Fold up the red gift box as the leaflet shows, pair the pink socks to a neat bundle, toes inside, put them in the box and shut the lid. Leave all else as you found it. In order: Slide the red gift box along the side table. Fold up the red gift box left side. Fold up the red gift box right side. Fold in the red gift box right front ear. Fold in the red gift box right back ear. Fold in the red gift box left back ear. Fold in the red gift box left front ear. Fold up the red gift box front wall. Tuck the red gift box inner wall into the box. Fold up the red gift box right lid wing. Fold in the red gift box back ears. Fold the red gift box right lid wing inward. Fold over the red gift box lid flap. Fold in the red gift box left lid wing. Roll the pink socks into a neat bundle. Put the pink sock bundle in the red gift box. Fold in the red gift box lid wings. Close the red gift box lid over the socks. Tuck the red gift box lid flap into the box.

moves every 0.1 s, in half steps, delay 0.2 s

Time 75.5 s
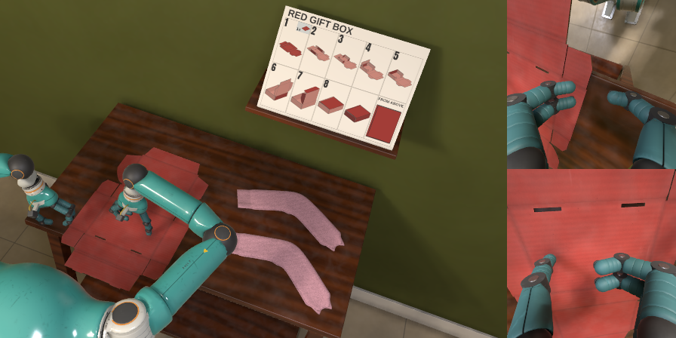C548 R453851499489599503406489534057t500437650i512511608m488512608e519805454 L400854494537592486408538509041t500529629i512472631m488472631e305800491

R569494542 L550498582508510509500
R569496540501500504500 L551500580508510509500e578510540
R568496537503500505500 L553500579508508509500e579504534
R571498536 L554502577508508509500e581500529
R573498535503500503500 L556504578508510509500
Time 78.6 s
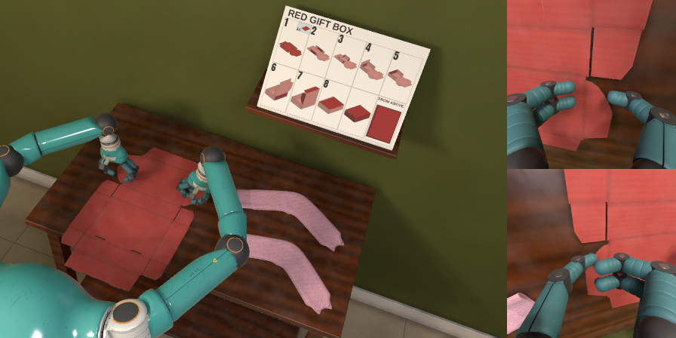C548 R498851523480598507408479533000t500500646i512511608m488512608e527806447 L437859545516599494407517534041t500529629i512472631m488472631e363808511

R500518500 L500510500
R500518500 L500510500
R499516498 L501508498
R499514498 L501506498
R500510500 L500504500
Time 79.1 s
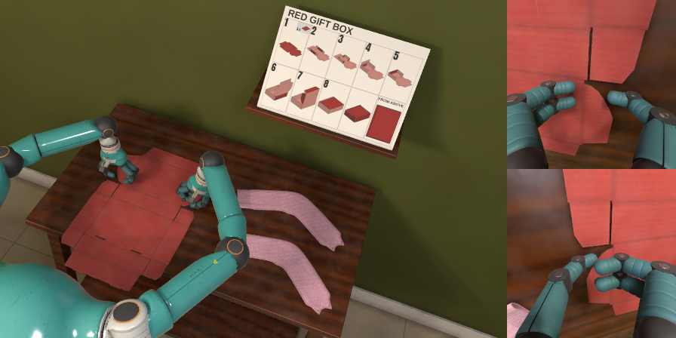C548 R498856523480598507408479534000t500500646i512511608m488512608e527809447 L437861545516599494407517534041t500529629i512472631m488472631e362809511

hold
L500502500
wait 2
R498502499
R497502497t500499501 L499502498
R498502493 L498502493
R498502491t500498501 L497502491
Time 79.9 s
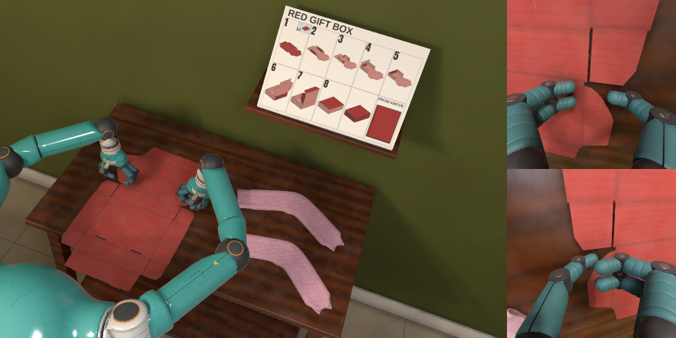C548 R498858522480598507408479534000t500501645i512511608m488512608e527810446 L437862545516599494407517534040t500529629i512472631m488472631e362810511

R497502491 L495502488
R497502491 L495502488t500501501
R497502489e507494492 L497502489e489494501
R497502489t500497501 L497502489
R497502491 L495500488
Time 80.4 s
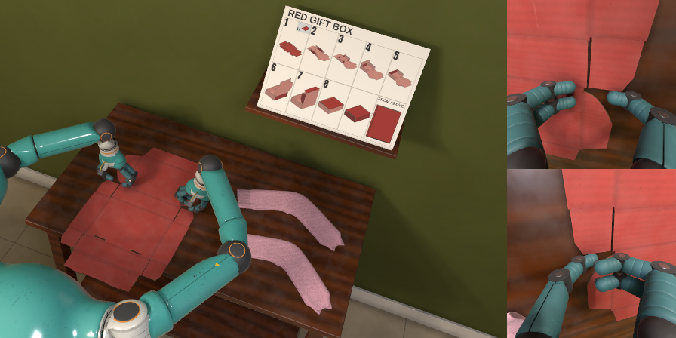C548 R497858520480598507408479533000t500501645i512511608m488512608e529810445 L436862542516599494407517534040t500529629i512472631m488472631e360810511

R497502491 L495502488
R495502488t500497502 L497502491t500501501
R495502488 L497502491
R497502491 L497502489
R497502491 L497502489
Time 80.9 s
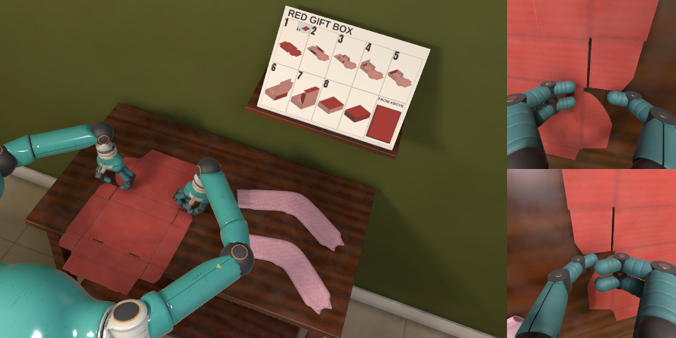C548 R496858518480598507408479534000t500500645i512511608m488512608e531809443 L435862539516599494407517534040t500529629i512472631m488472631e357809511

R497502491 L497502489
R497502489 L495502488
R497502489 L495502488
R495502490 L497502489
R495502490 L497502489
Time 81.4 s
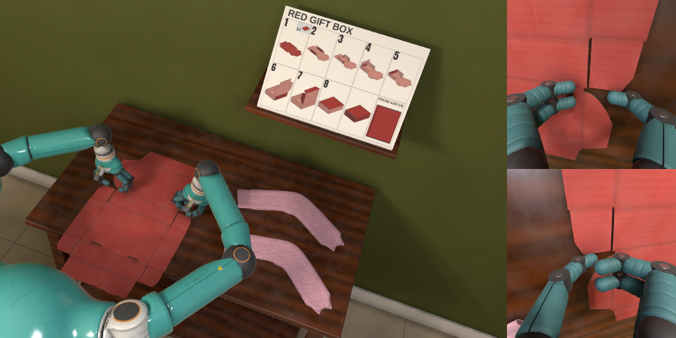C548 R495858515480598507408479534000t500500645i512511608m488512608e532809441 L434862536516599494407517534040t500529629i512472631m488472631e355809511

R497502491 L497502489
R497502491t500497502 L497502489
R497502489 L497502489
R495502488 L497502489500500500500
R495502490 L495502488
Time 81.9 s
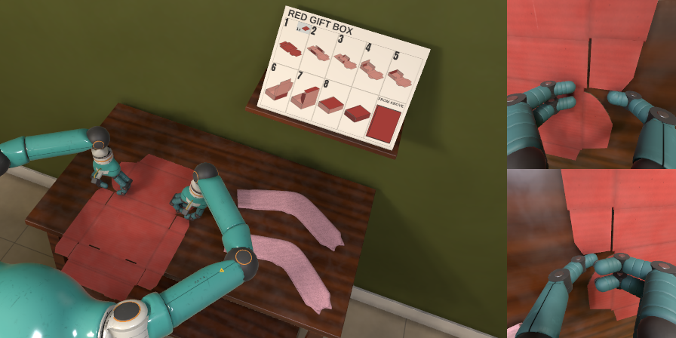C548 R494858512480598507408479534000t500500646i512511608m488512608e533809439 L433862534516599494407517534041t500529629i512472631m488472631e353809511

R497504491 L495504490
R497504489 L497502491t500502501
R497502489t500497501 L497502489
R497502491 L497502489
R496502493 L497504491
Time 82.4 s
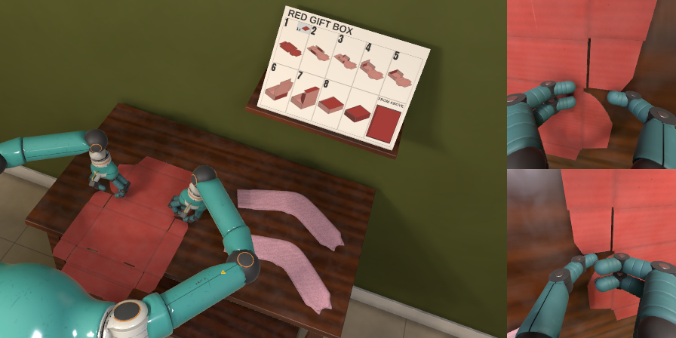C548 R493858510480598507408479534000t500500646i512511608m488512608e535809437 L432862531516599494407517534040t500529629i512472631m488472631e351809511

R496502493 L498504493t500501501
hold
L499502498
Rt500498501
hold
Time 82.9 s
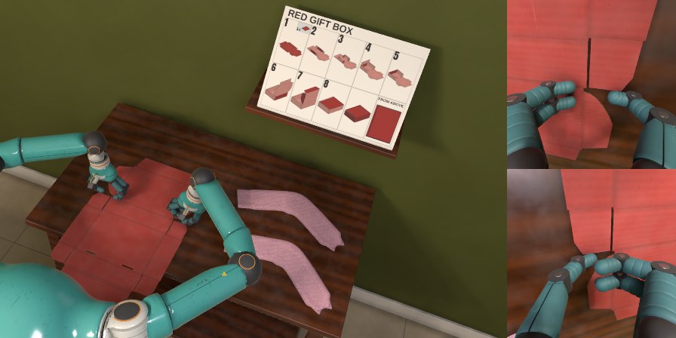C548 R492857507480598507408479534000t500499646i512511608m488512608e535809436 L431862529516599495407517534041t500530629i512472631m488472631e350809511

hold
R499492502 L497488503
R499478502 L491472503499498498500
R482474497501500502500t500501500 L473462486497496491500t500500501
R460480486t500502499 L451466460493494483500t500499500e417488485
R446488479501500502500e496490505 L439476440491492483500t500499499e399488476
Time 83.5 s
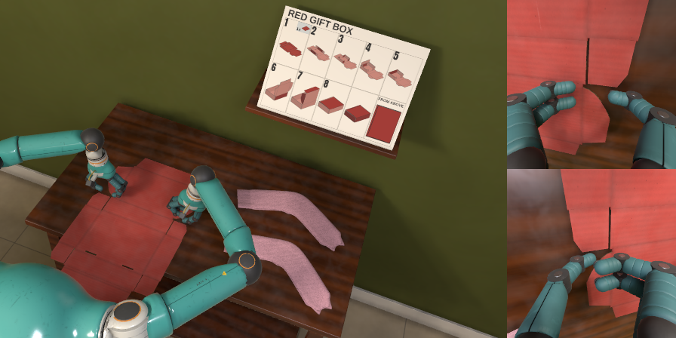C548 R492855508480598507408479534000t500498647i512511608m488512608e535808436 L429858528517598494407518533042t500531630i512472631m488472631e348808510

R440492476 L440484430492492485500
R440494476499500502500 L447490426492494485500
R441500474499498504500 L451496420492494485500
R439498475 L454498417492494485500
R439498475501500502500 L459502414489494486500
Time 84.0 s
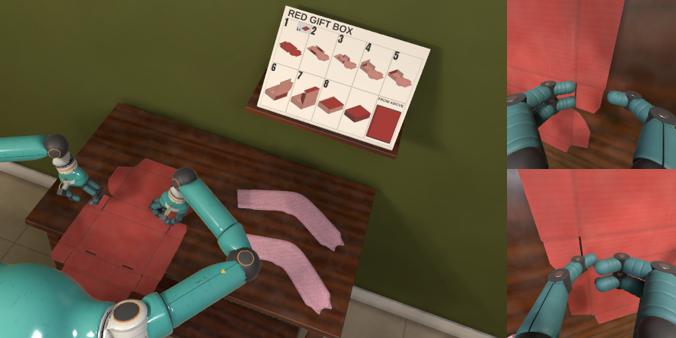C548 R477852502478597508409477533000t500500646i512511608m488512608e534807438 L415853511532594489409534525041t500530630i512472631m488472631e324806504

R437500479 L465506414489494486500
R439504481 L469508415491494487500e440472449
R439508481 L475522425491494487500e447480453
R441512482 L484540443489494486500e459496463
R450514487 L491548466492496491500e477510480
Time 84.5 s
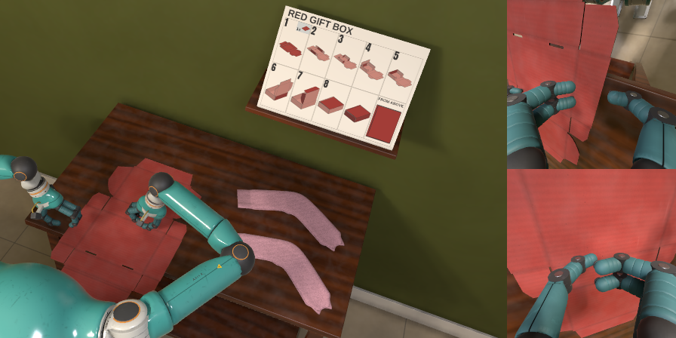C548 R460853496477597508409476533000t500500646i512511608m488512608e531808443 L404854489545588485413547516041t500530630i512472631m488472631e305801491

R463514491 L498548487e494516498
R481508494 L501532496e501514504
L500512500e502502501
hold
R500500500
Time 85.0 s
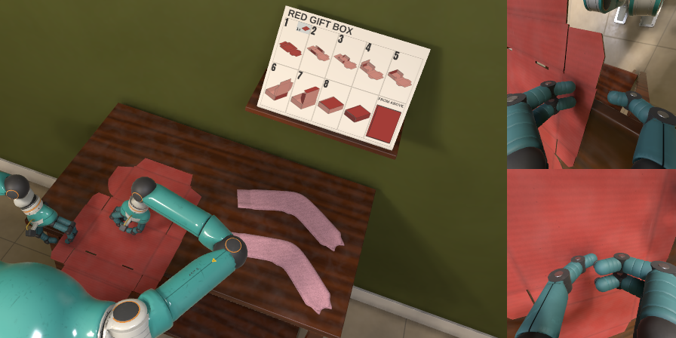C548 R450856493477597508409476533000t500500646i512511608m488512608e526809448 L403864482550585482415552512041t500530630i512472631m488472631e300803487

hold
hold
hold
R500502500
R500504500
R500506500
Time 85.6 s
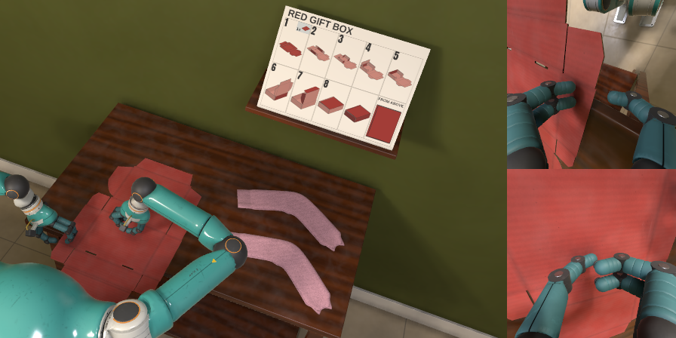C548 R450856493477597508409476533000t500500646i512511608m488512608e526810448 L403864482549585482415552512041t500530630i512472631m488472631e300803487

R500508500
R500508500
R500506500
R500506500
R500506500
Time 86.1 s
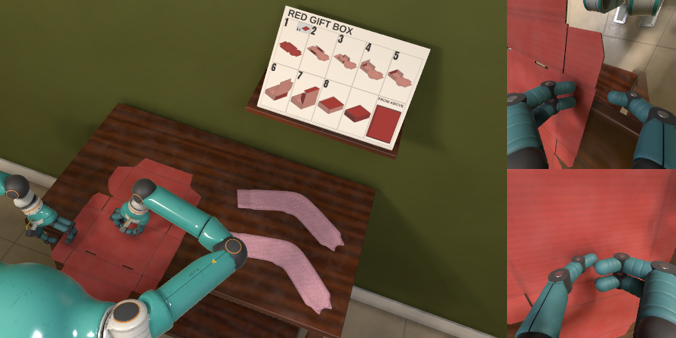C548 R450857493477597508409475533000t500500645i512511608m488512608e526810448 L403864482549585482415552512041t500530630i512472631m488472631e300803487

R500506500
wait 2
R498506499t500498502
R498510499t500497502
R498512499
Rt500496503
R498512499t500495503
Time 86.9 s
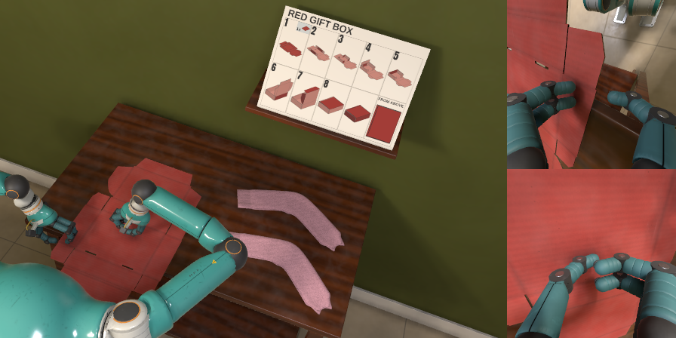C548 R451858493477597509409475533000t500503644i512511608m488512608e526811448 L403864482549585482415552512041t500530630i512472631m488472631e300803487

Rt500494504
R498512501
Rt500493504
Rt500492504
Rt500492505
Rt500491505
L511500499
Rt500490505 L526500495
L537500495
L537500495
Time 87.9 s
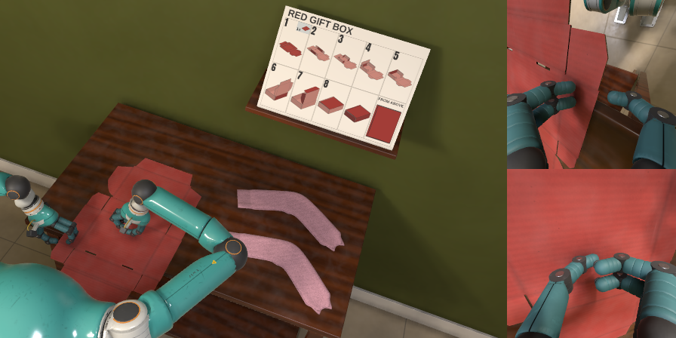C548 R450858493477597509409475533000t500502644i512511608m488512608e526811448 L404864482549585482415552512041t500530630i512472631m488472631e300803487

R500514500498500499500t500489506 L528496496
L515492498502500501500
L506490500503502503500
Rt500488506 L502488501505504506500
R500516500 L500486500504504507500
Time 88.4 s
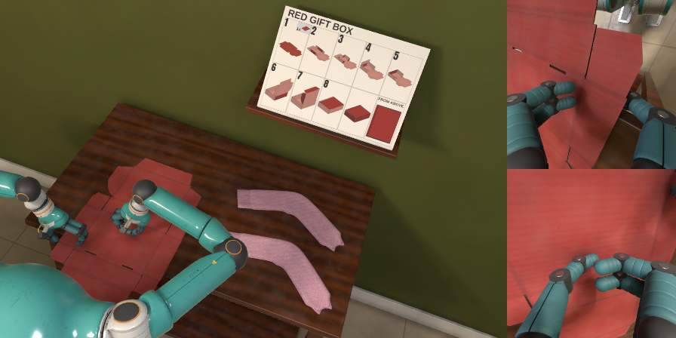C548 R450858493476597509409475533000t500502645i512511608m488512608e526811448 L411863480549586483415551513041t500530630i512472631m488472631e308808494

L502484499504502507500
R500514500t500487506 L504482499504502507500
L506482502504504507500t500498499
L508482502504504507500t500497498
Rt500487506 L511480503506504508500t500496498
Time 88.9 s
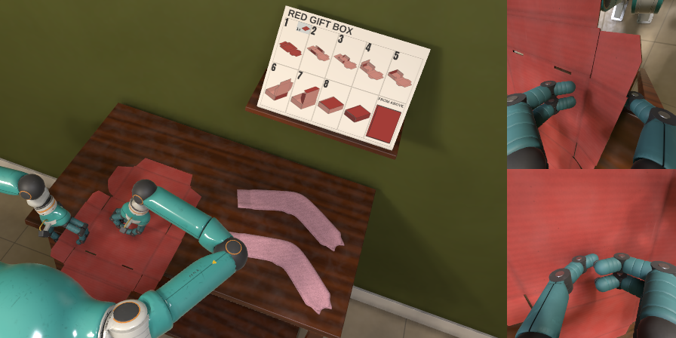C548 R450857493476597509409475533000t500502645i512511608m488512608e526811448 L412859480543589485412545517043t500532631i512472631m488472631e311807497

Rt500486506 L513482504506504508500t500495497
R501514498 L515484505505504510500t500494497
L518484503503504509500
L518486501504506507500t500493497
Rt500486506 L521488500506506508500
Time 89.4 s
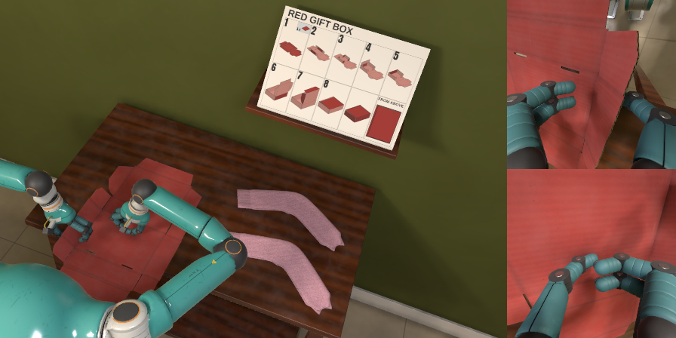C548 R450857494476597509409475533000t500501645i512511608m488512608e526811448 L414855480535593487410537523043t500532630i512472631m488472631e319806501

L521490500506504508500
L521492498503504509500t500494498
Rt500486507 L520494496503504509500
L521496494504504507500t500495498
L521498494504504507500
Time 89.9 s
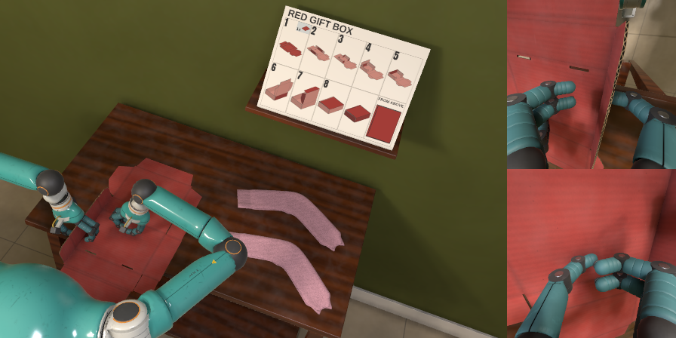C548 R450857494476597509409475533000t500500645i512511608m488512608e526811448 L419853479528596490409530528041t500530629i512472631m488472631e329805506

Rt500486506 L520498496504504507500
L518500495504504507500
L516502494503504505500
R501514498 L514504496501502504500
hold
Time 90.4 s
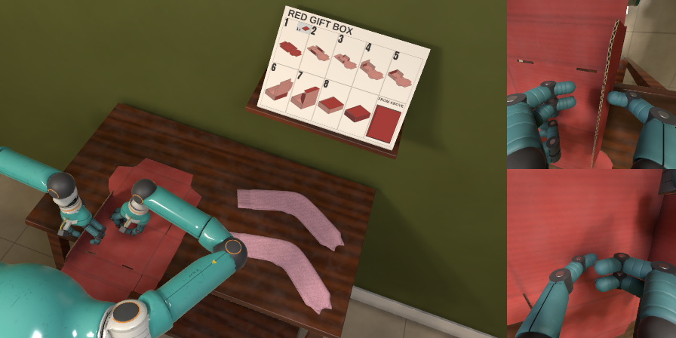C548 R450857493476597509409474533000t500500646i512511608m488512608e526811448 L423853478521598493408522533040t500529629i512472631m488472631e340804509

Rt500486505 Lt500496499
hold
Lt500497500
Rt500487505
L502502501t500498500
Rt500488505 L498502501
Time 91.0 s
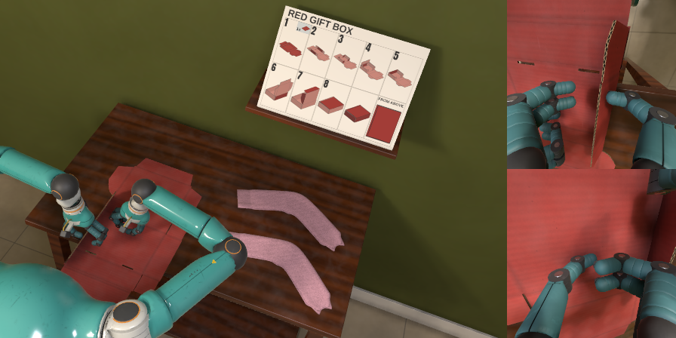C548 R450857494476597509409474533000t500499646i512511608m488512608e526811448 L424853477519598493408521533039t500528629i512472631m488472631e343804510

L495502503t500499500
L491502503
R503516497 L490502505
Rt500489505 L488504505t500500501e485494495
L488504505t500501501
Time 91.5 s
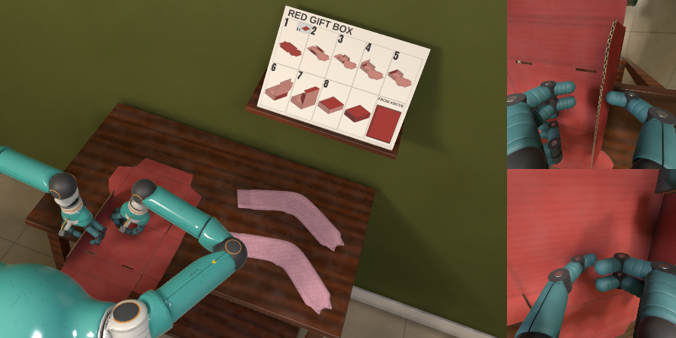C548 R450857494476597509409474533000t500499646i512511608m488512608e526811448 L422853478519598493408521533039t500528629i512472631m488472631e341804509

L490504505
L493504504
L493504502
L496504501
L498502501t500501500
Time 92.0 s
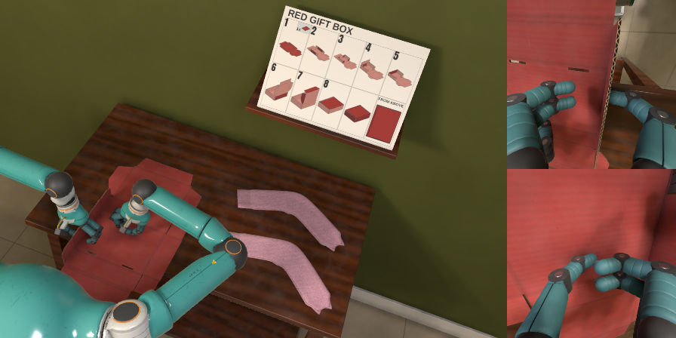C548 R450857493476597509409474533000t500500645i512511608m488512608e526811448 L419853479519598493408521533040t500529630i512472631m488472631e337803508

Rt500489505
hold
hold
hold
L505500497
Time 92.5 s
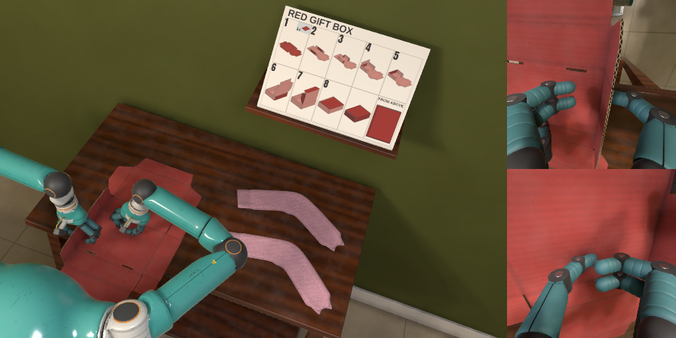C548 R450857493476597509409474533000t500500645i512511608m488512608e526811448 L419853479519598493408521533041t500530630i512472631m488472631e336803508

L508498494t500499500
L513498491
L516498490
L518498489t500498499
L520498489t500497499
L522502488
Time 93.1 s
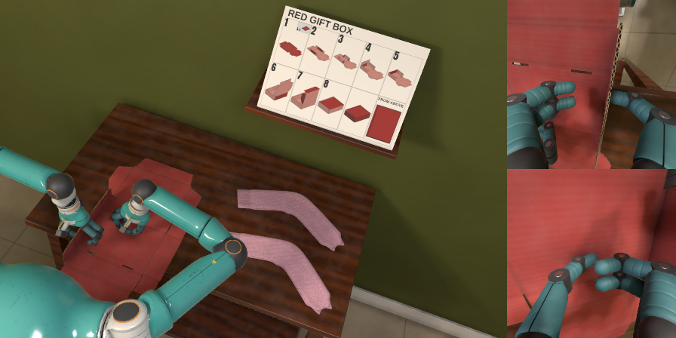C548 R450857493476597509409475533000t500500645i512511608m488512608e526811448 L421853478519598493408521533042t500531630i512472631m488472631e339803509

L524506490t500496499
L523508492t500495499
L523510494t500495498
L518510495t500495498
L516510496
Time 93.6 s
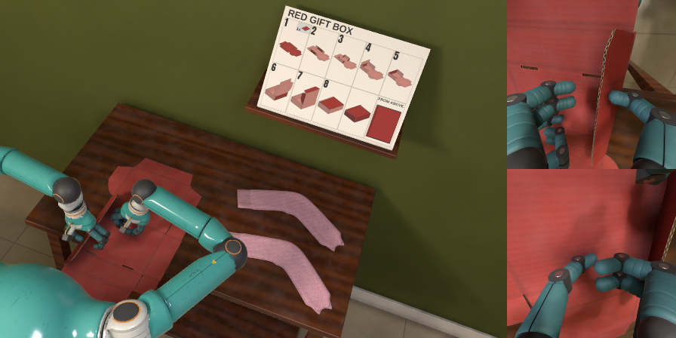C548 R450857493476597509409475533000t500500645i512511608m488512608e526811448 L426854475519598493408520533043t500532630i512472631m488472631e346804510

Rt500490504 L513510498t500495499
L513510500
Lt500494501
Rt500492504 Lt500494501
Lt500494502
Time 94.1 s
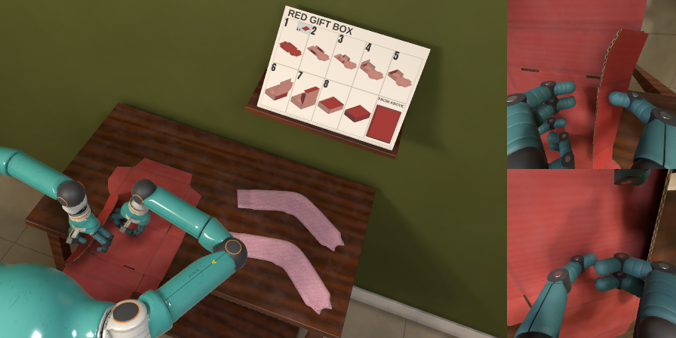C548 R450857493477597509409475533000t500499645i512511608m488512608e526811448 L428855474519598493408520533042t500531628i512472631m488472631e350805511

Rt500493504
Lt500493502
Rt500494504
Lt500493502
Rt500494504
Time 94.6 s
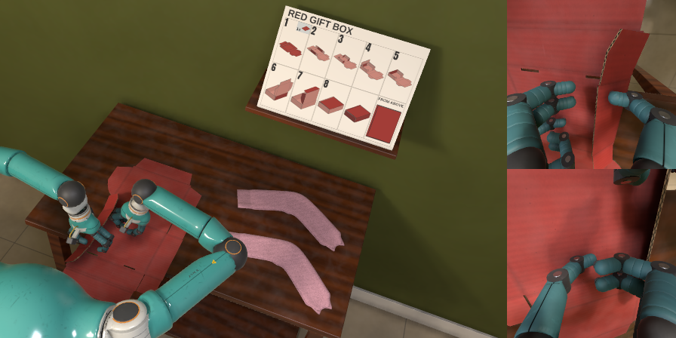C548 R450857493477597509409475533000t500499645i512511608m488512608e526811448 L428855474518598493408520533041t500530628i512472631m488472631e350805511

Rt500494504
hold
R498514499t500494504
hold
Rt500494504 Lt500494502
hold
Rt500495503
hold
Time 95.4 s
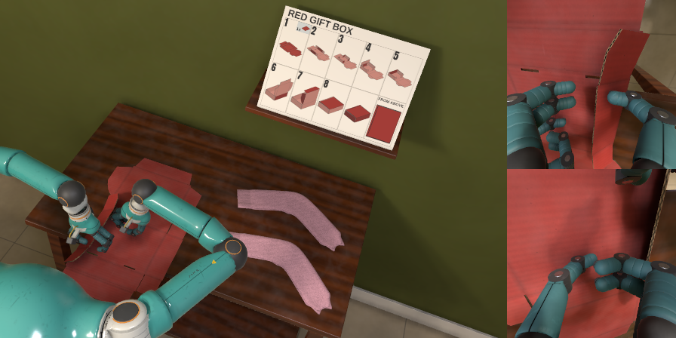C548 R451857493477597509409475533000t500500646i512511608m488512608e526811448 L428855474518598493408519533041t500530629i512472631m488472631e350805511

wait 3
L509504505499502496500t500494501
L505500510500502494500
L497496511
L488494511
L482494511
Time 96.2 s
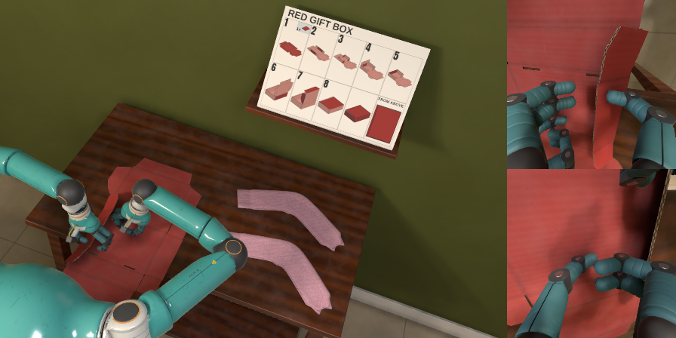C548 R451857493477597509409475533000t500500645i512511608m488512608e526811448 L428854475520598493408521533039t500528631i512472631m488472631e349804510

L476496511t500499499
L472498510t500501499
L472502510t500503499
L476506510t500503500
L479508508t500503500
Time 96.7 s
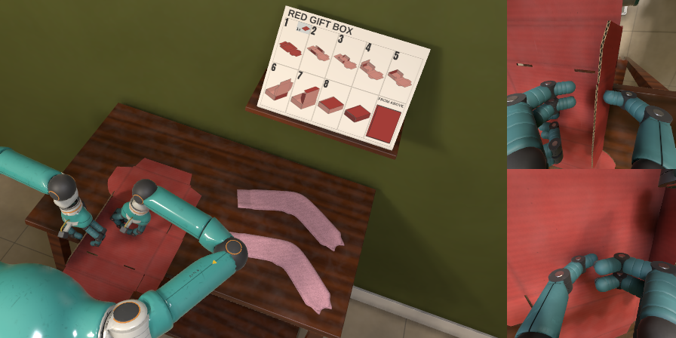C548 R451857493477597509409475533000t500501645i512511608m488512608e526811448 L422853477521598493408522534036t500525630i512472631m488472631e341804509

L481508509t500503500
L483510507
L486510506
Rt500494503 L490508505
hold
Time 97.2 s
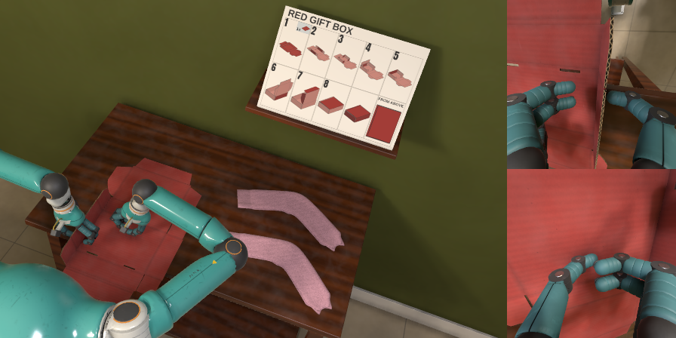C548 R451857493477597509409475533000t500501645i512511608m488512608e526811448 L417855479521598493408522534040t500529630i512472631m488472631e334804507

L499502502
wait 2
R502494492 L500484500499500502500e502482501
R513478483 L502464501499498504500
R539470462502502509500 L511450503502496507500
R560474439503506518500t500503499 L525448506503496511500
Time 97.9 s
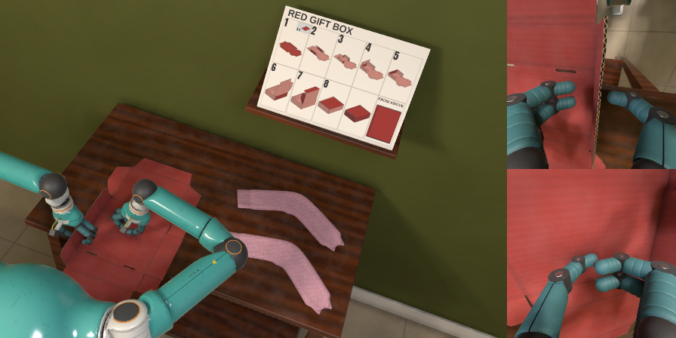C548 R451857493477597508409475533000t500499646i512511608m488512608e527810447 L416854480520598493408522534040t500529630i512472631m488472631e332803507

R573484426502506520500t500504498 L546466520503498511500
R571490423501506517500t500504498 L562488536503500509500
R569496423501506517500e555468360 L568500544503500509500
R569500423501506517500e542454348 L569504542503500509500
R569504423501506519500t500501499e523438342 L568514539503500509500
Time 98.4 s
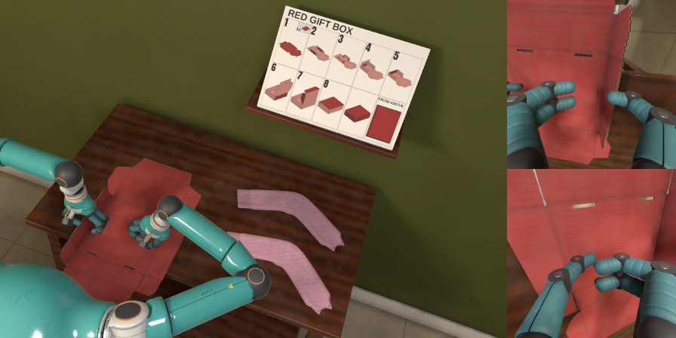C548 R465851477465593512414463536000t500499646i512511608m488512608e543807423 L425845484512599495406513532040t500529630i512472631m488472631e346798510

R567514422500508521500 L563526540503500509500
R558530432500508521500 L549546532504500507500
R546546445501508519500 L533560521505500506500
R526552468500506513500 L517558512503500503500
R510548488 L505544504
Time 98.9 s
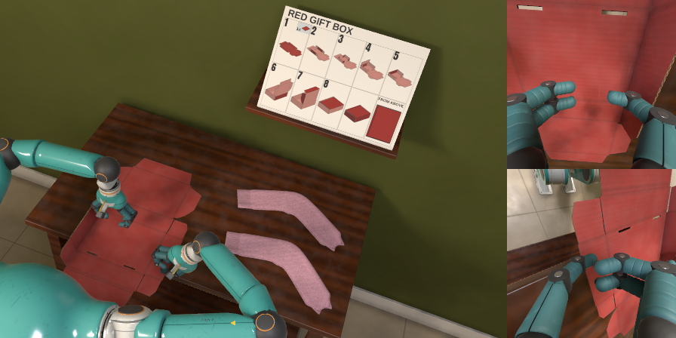C548 R482854456450585516425448541000t500500645i512511608m488512608e546790383 L442850494503600498405504532040t500529630i512472631m488472631e366800510

R501530498 L500526500
hold
R500502500 L500500500500500500500
hold
L500500500
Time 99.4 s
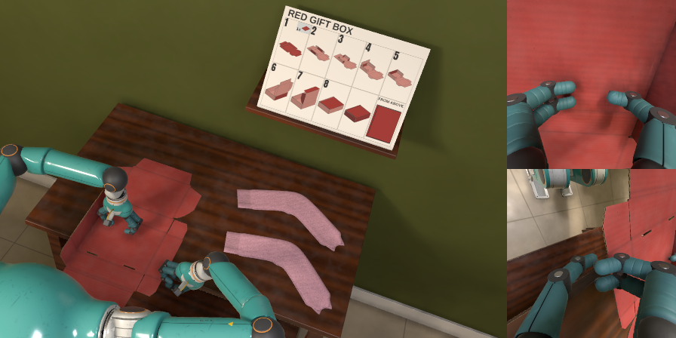C548 R485864452446582517429444542000t500500645i512511608m488512608e545787379 L444860495502600499405502532040t500529630i512472631m488472631e368805510

L500502500
L500506500
L500508500
L500508500
L500508500
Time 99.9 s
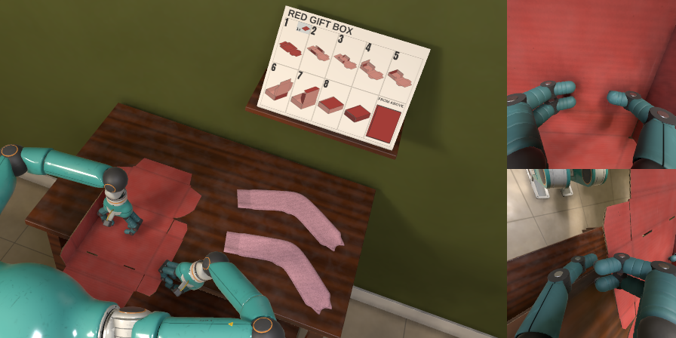C548 R485864452446582517429444542000t500500645i512511608m488512608e545788379 L444861496502600499405502532040t500529630i512472631m488472631e369805510

L500508500e500496500
L500508500
L498508499
R500500500 L498510499
L500500500
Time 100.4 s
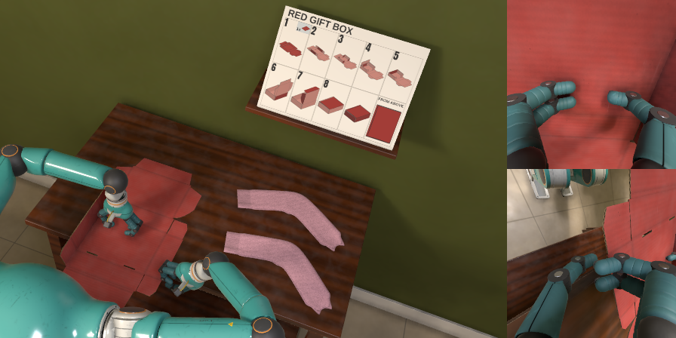C548 R485864452446582517429444542000t500500645i512511608m488512608e545788379 L444862495502600499405502532040t500529629i512472630m488472630e369805510

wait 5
L498504499
L498508499
L498512499
hold
L498514499
hold
Li500499501
Lt500500501
L498514499m500499501
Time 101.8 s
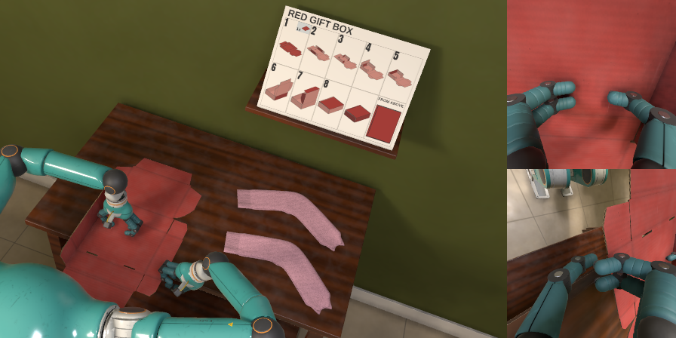C548 R485864452446582517429444542000t500500645i512511608m488512608e545788379 L444862495502600499405502532041t500529629i512471630m488471630e368806510

Lt500500502
Li500499502
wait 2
R487500509
R473500515 Lm500500502
R467498519 Lt500501502
R469498520
R481494513501500498500 Li500499502
R493490504499498496500
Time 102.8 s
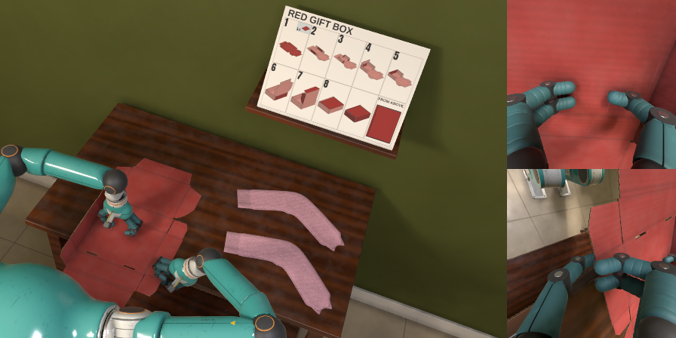C548 R480863455446582517429444542000t500500645i512511608m488512608e547792383 L444862495502600499405502532041t500529629i512472630m488472630e368806510

R499486502499498496500
R499484502500498494500 Lm500499501
R498480501500496492500t500501500
R495478503498494491500
R494476505498494491500t500503499
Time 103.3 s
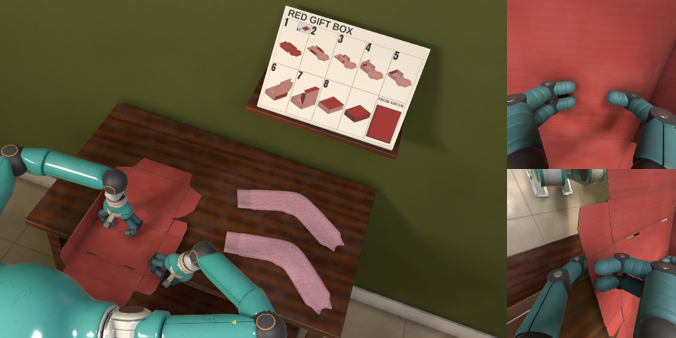C548 R478860456450585516426448541000t500498646i512511608m488512608e547794386 L444862495502600499405502532041t500530629i512472630m488472631e368806510

R493476508499496489500t500505498
R489476509499496489500t500507497 Li500498502
R486478511501496490500 Lm500498501
R484480510500496492500t500509496 Lt500500502
R484482512498496491500t500510495
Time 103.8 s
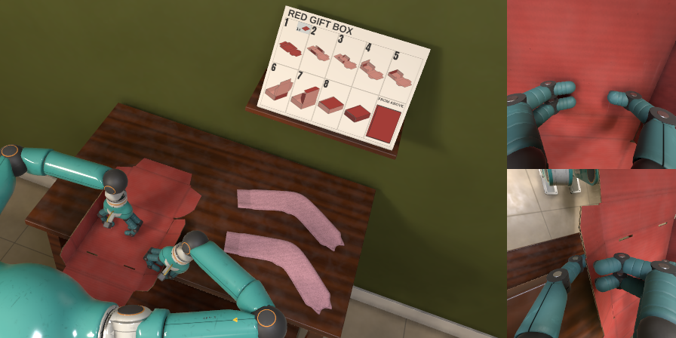C548 R476855457457589513419456538000t500495648i512511608m488512608e548796391 L444862495502600499405502532041t500530629i512472630m488472631e368806510

R481484513498494491500t500510495
R479486515499494489500t500510494 Lt500501502
R478488512499496489500t500510495
R478490510498496491500t500510495
R479492508498496491500t500509495
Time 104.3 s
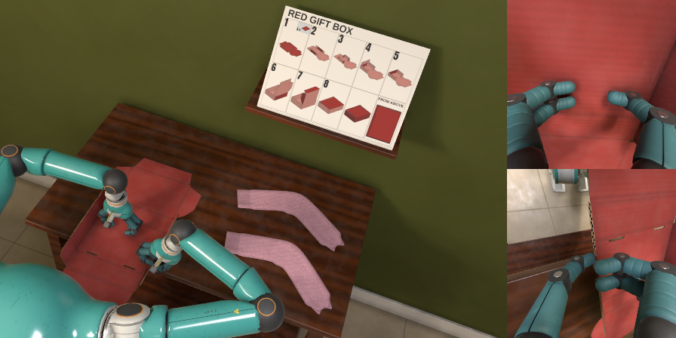C548 R472851460465593510414464535000t500498646i512511608m488512608e548801402 L444862495502600499405502532041t500529629i512472630m488472631e368806510

R478494510498496491500
R478498510498494491500
R477502508498494491500
R479504508500496494500t500505498
R479506506t500504498
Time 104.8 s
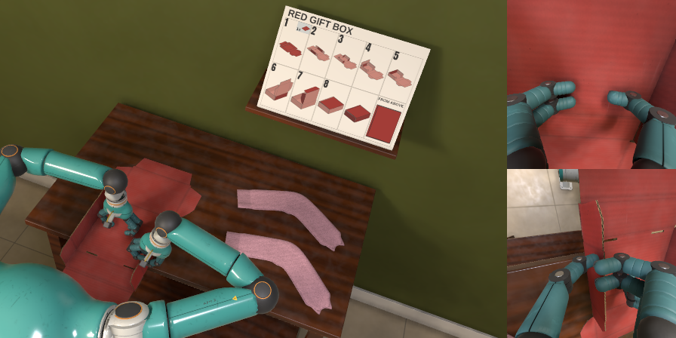C548 R467850462474596508409472532000t500502644i512511608m488512608e545804416 L444862495502600499405502532041t500529630i512472630m488472631e368806510

R484506506
R486506504t500503499
R488506505498500499500t500502499 Li500498502
R491508503t500501500
hold
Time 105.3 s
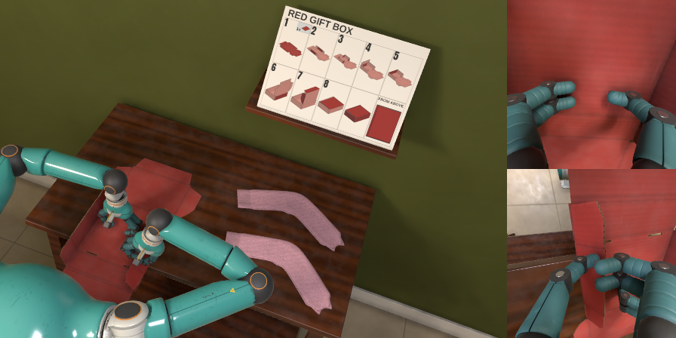C548 R463850463476597508408475531000t500503644i512511608m488512608e543806423 L444862495502600499405502532041t500529630i512472630m488472631e368806510

Rt500500501
Rt500499500
Rt500499501
Rt500498501 Lt500502502
R496506501t500498501 Li500497502
R493508502
R493510502t500498501
